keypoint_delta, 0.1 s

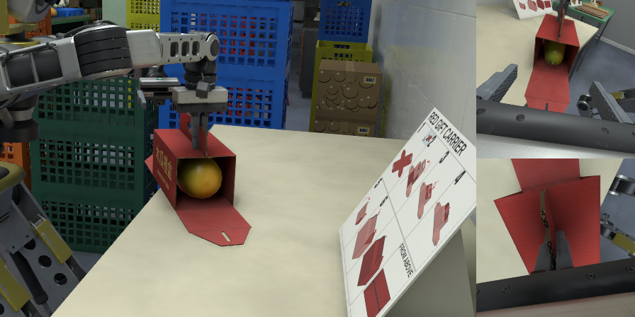R -68 338 1266, 1 100 0, -94 1 -34, 4. L -180 325 1611, 30 27 -92, -95 0 -31, 110. Base. Camera 1266, 1 28 96, 100 -5 0

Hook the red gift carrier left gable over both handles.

R500504500495500499504500501 L495501505503498498502499501 B500500500
